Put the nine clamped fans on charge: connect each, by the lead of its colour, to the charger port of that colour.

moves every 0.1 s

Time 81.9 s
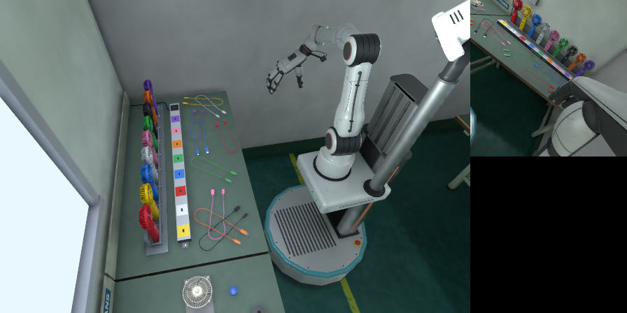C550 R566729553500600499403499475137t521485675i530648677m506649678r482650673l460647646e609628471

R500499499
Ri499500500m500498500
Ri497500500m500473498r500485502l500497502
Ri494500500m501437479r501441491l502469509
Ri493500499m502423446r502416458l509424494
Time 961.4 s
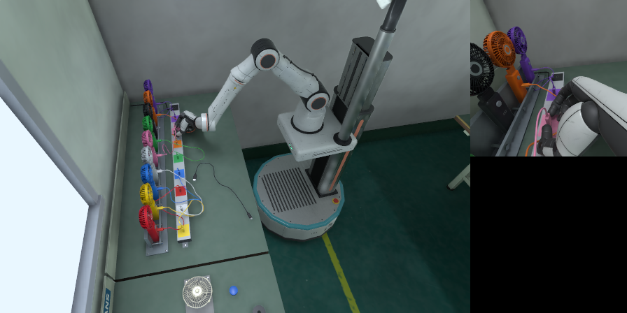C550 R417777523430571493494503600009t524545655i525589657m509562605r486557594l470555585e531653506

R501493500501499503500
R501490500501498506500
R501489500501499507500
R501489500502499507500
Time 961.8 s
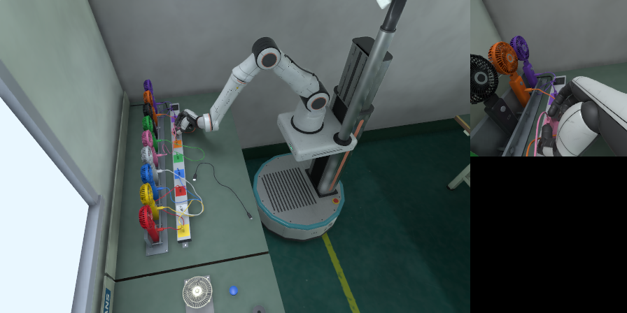C550 R417773523424565493492501600009t524545655i525589657m509562605r486557594l470555585e532652507

R501493500501499505500
hold
hold
Rt500502500i500497500
Rt500504500i501494500
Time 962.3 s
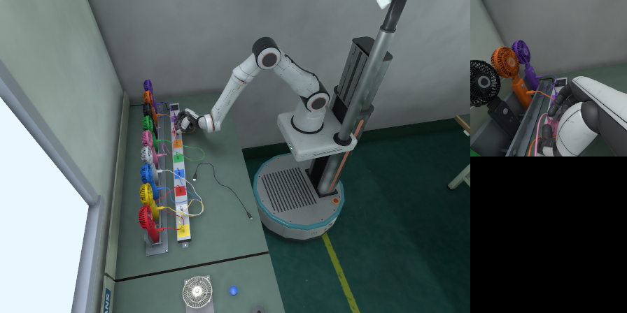C550 R417772523422563493491500600007t524546655i525587657m509562605r486557594l470555585e532652506

Rt500504500
Rt500503500i501494500
Rt500503500i500494500
Ri500494500
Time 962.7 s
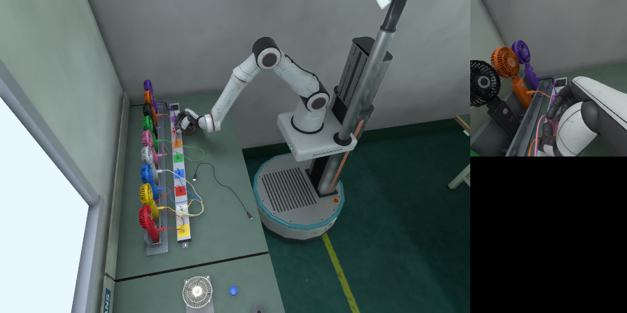C550 R417772523422563493491500600001t524550655i526581658m509562605r486557594l470555585e532652506

Rt501504498i501495497m500500499r500500499l500500499
Rt502514493i503486492m500500496r500501496l500501497
Rt503523488i505478486m500499495r500500496l501500496
Rt502520490i503481488m500500495r500500496l501501496
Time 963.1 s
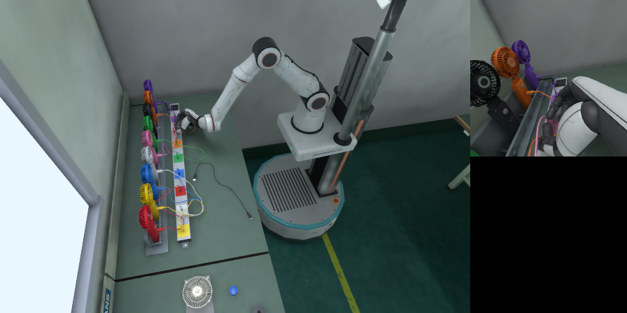C550 R417771523423563493491500600000t524550655i526580658m509561601r486557590l470556581e532652506

Rt502515493i503485492m500500495r500500496l501501496
R501501501t502513494i501487493m500500495r500500496
R501502501t502515493i498488494m500500496r500501496l501501497
R501505502t503517492i501486493m500500496r500501496l500501497
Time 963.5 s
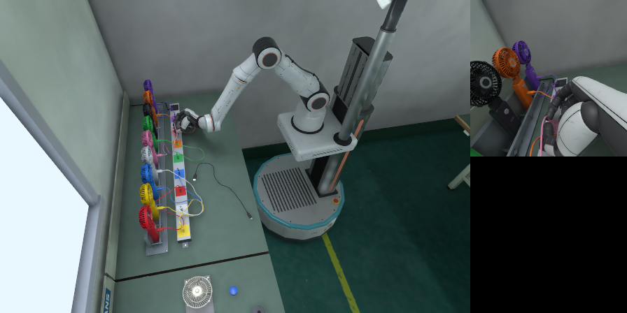C550 R417771522422563493491500600000t523551655i528576655m509561596r486557586l470557578e532651506

R502507501t504520490i502484491m500500496r500501496l500501497
R501506502t502521489i499484490m500500496r500501496l500501497
R501507502t501517492i498487493m500501497l500501497
R502509502t502518492i502485492m500502498r499502498l500501498
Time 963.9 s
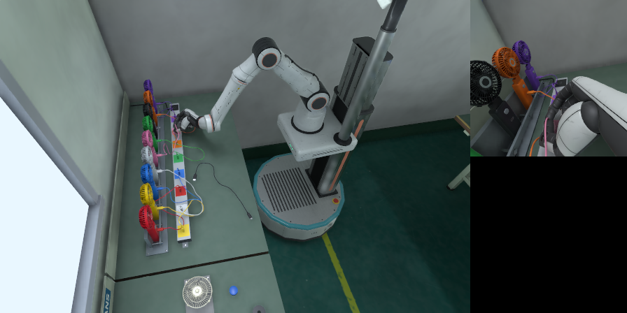C550 R417771522422562493491500600000t526556652i528572653m509562591r486558581l469558574e532652506

R502511502
R502512501t502519491i503484491m500501499r499502499
R502513501r500502499
R503512501
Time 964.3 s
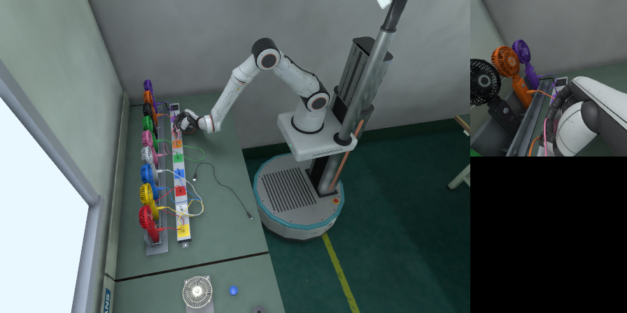C550 R416772522422562493491500600000t527556652i528572653m509564590r486561580l469559573e531652506

R503513501
hold
hold
R503510501t500517492i502486492m500500501r499500500l500500501
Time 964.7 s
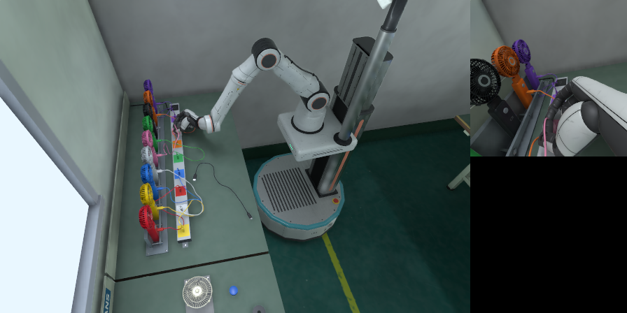C550 R416772523422562493491500600000t527556652i528572653m509564589r486561580l469559573e531653506

R503507501t499506497i500498498m500499506r500498505l501498503
R504506501t498494501i498511502m500499508r500496512l501499506
Rt497489502i497516503m500497512r500498508l501498507
Rt497488503i497516503m499499509r500499504
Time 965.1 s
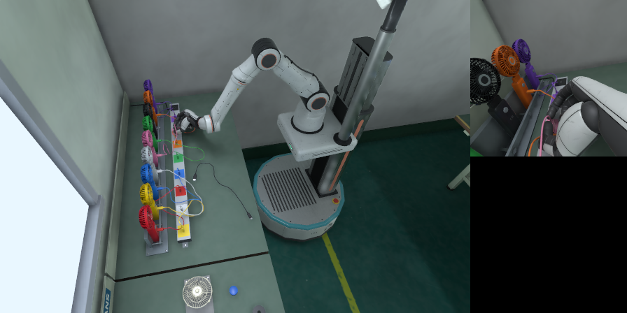C550 R417773522423563493491500600003t525549653i526584655m509561601r486558590l469557579e532652506

R505505502t498491503i497514504m499500507r500500503
R506497501t500497501i499503501l500500502
R509495501t500501500i500499500r500500503l500500502
R511492501i500497499r500500502l500500502
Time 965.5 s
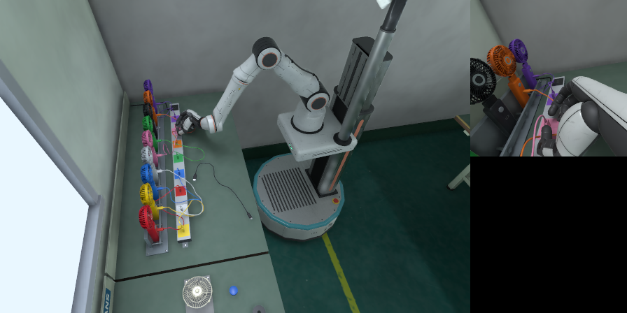C550 R419773523423563493491500600012t524544655i524591657m509561605r486557592l469557582e532652506

R514490501l501500502
R519487501
R524483502i500498500l501499501
R527481503l500499501
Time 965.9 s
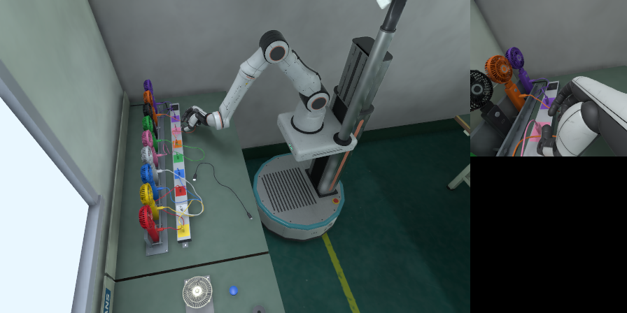C550 R427767523422563493491500600010t524545655i525590657m509561605r486557594l470556584e539645507

R526482503
R517489502
hold
hold
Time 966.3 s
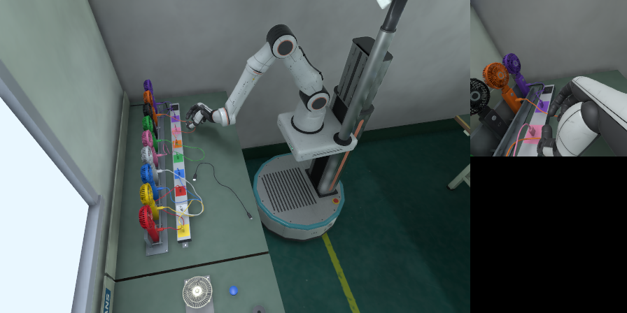C550 R435763524422563493491500600009t524545655i525589657m509561605r486557594l469555584e546640508

hold
R505491494500499501500t500502500i500497500
R510484487500497502500t501502499i501496499
R516483476500494501500t500501500i500498500
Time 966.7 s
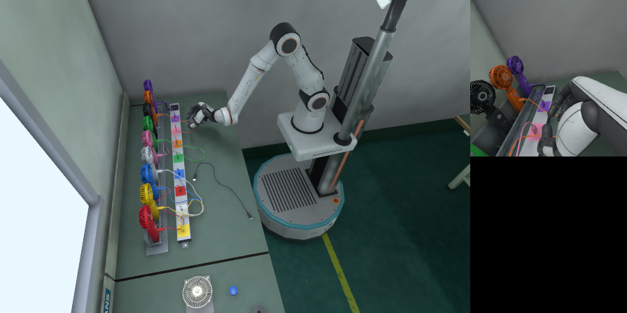C550 R437759520422562491488500599006t525547654i525587657m509561605r486557594l469555584e549638508

R521487467501490499500t501503499i501496498m500500499r500500499l501500499
R524491462502486499500t500500501i500499500m500500501r500500501l501500500
R525495461502483499500
R524498463502482498500i499501500r500500501l500500501
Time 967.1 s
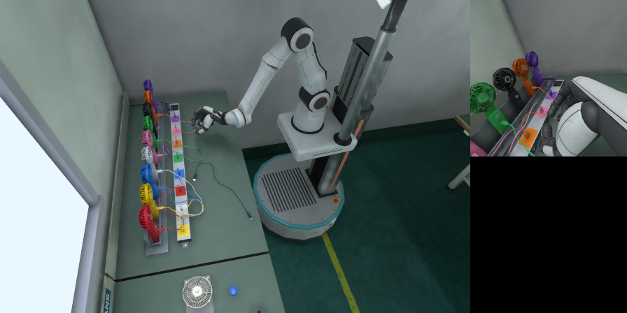C550 R448755503426564477467497594005t525547655i525586657m509561605r486557594l470555584e560633507

R522499465502481497500t500499500
R522500465503481498500m500501500
R521500465503481498500
R515501463502481498500
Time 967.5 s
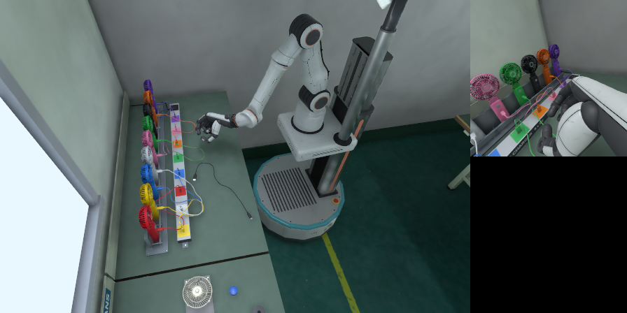C550 R458756487437567461443494582007t525547655i525587656m509562605r486557594l470555585e567630507

R510502461502480498500
R509503460503480498500
R511503460503481498500
R513503461503481499500
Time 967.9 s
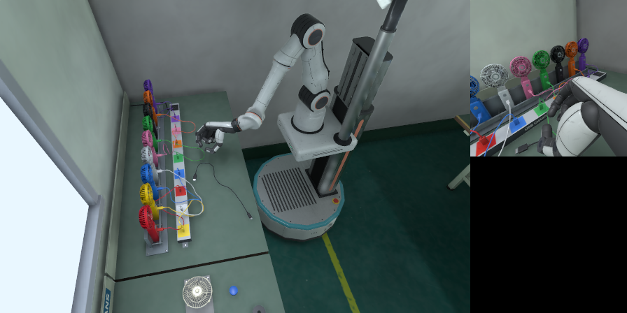C550 R463757468452571449422492562007t525547655i525587656m509562605r486557594l470555585e569629507

R516503461503481499500
R518504462503481498500
R520504463503481498500
R522504464504481498500
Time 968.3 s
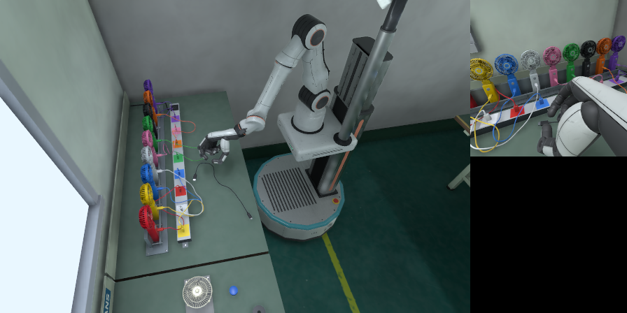C550 R472760451468575442408491538007t525547655i525587656m509562605r486557594l470555585e570629505

R524505466504481499500
R526505468504481499500
R528506469505482498500
R530506471505482499500
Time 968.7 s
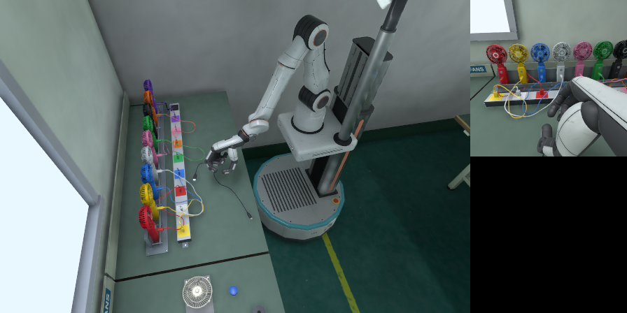C550 R484762437485580442401490512007t525547655i525587656m509562605r486557594l470555585e572629504

R530506473505481499500
R530507474506481499500
R528507474506482499500
R525509471506482500500
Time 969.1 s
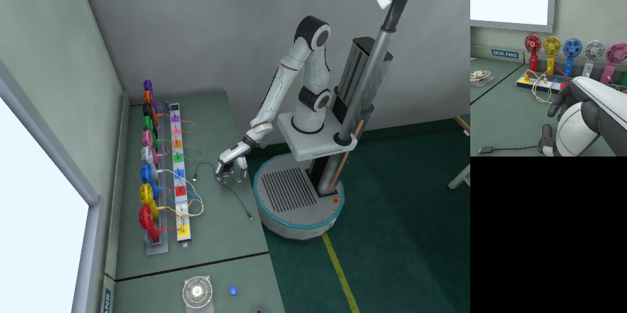C550 R498766426500585448402491484007t525547655i525587656m509562605r486557594l470555585e573629502

R522510468505482501500
R521512464505482500500
R522515462505483500500
R521517465503486499500
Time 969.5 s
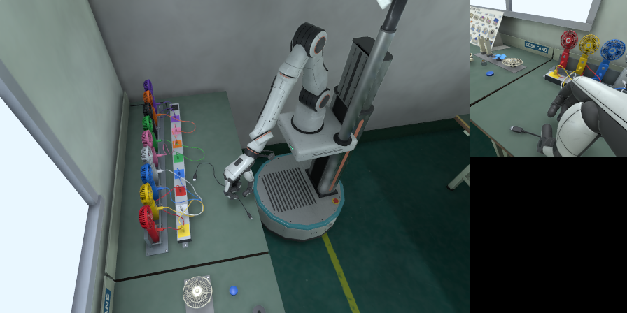C550 R508773410512590457409492459007t525547655i525587656m509562605r486557594l470555585e569632495

R518518471502490498500
R512517481501495498500
R507516489500497499500
R503510496500499499500
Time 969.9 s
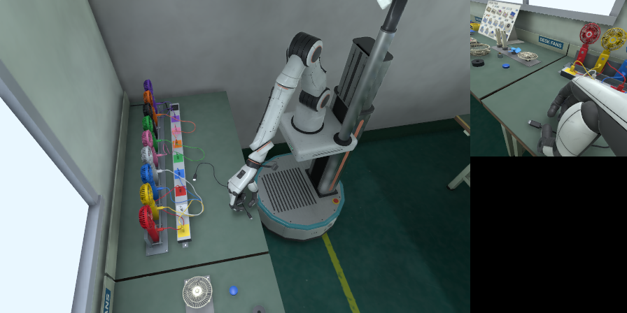C550 R513780403517590460412495452007t525547655i525587656m509562605r486557594l470555585e565636487

hold
hold
Ri501500500
R501500499
R505503492
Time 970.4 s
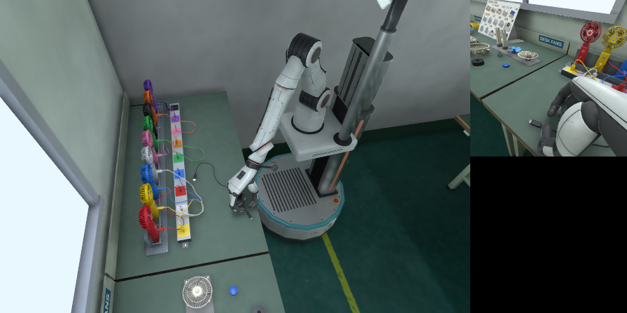C550 R514780402517590460412496452007t525547655i526587656m509562605r486557594l470555585e564637486

R509507486499499500500i499500500
R508510489
R503510496
R501507500
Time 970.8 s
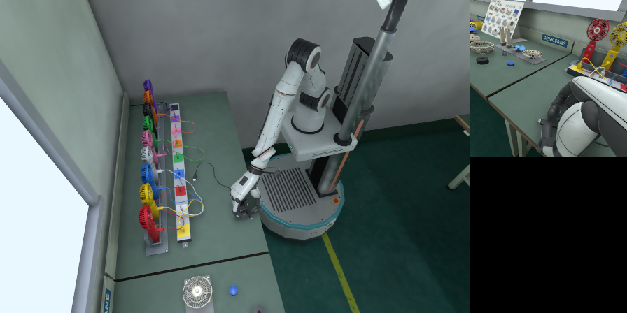C550 R516785398518590460413496451007t525546655i525587656m509562605r486557594l470555585e563640481

R500504501
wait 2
R501500501t499500500
hold
Rt499500500
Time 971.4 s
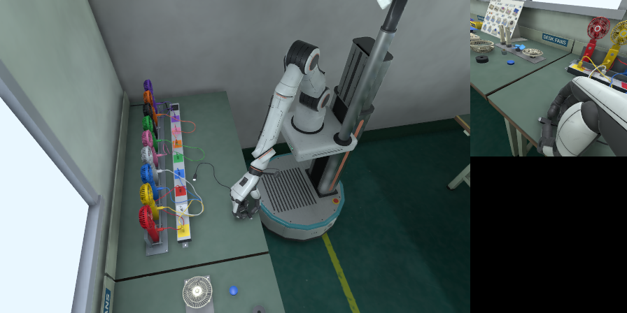C550 R516786398518590460413496451006t525547654i525587656m509562605r486557594l470555585e562640480

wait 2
R500499501
Rt499502500i500497500
Rt500504500i501495500
Rt500504500
Rt500503500i500495500
Rt500503500i500495500
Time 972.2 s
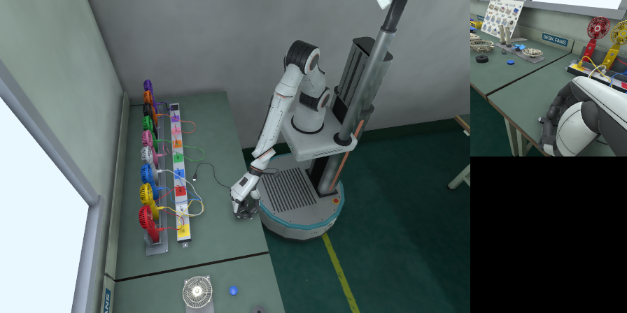C550 R516786398518590460413496451000t525551654i526582657m509562605r486557594l470555585e562640481

Ri500495500
Rt500499500i500499500
Rt500500499i500498498m500500499r500500498l500500499
Rt500501499m500500496r500500496l501500496
